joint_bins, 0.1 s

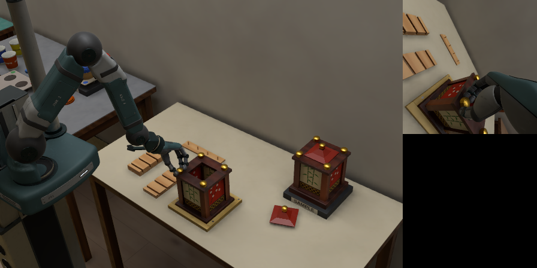R joints -62 36 132 -30 -32, 282 411 188, 35 -2 -93, 5 100 0, 20, tips 15 30 125, 24 65 126, 6 64 126. Torso joints 753. Base. Camera 1258 -616 1361, -52 62 -59, 80 60 -7

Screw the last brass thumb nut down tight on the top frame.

128 128 127 131 132 8 129 137 125 127 123 127 127 124 127 128 128 128 128
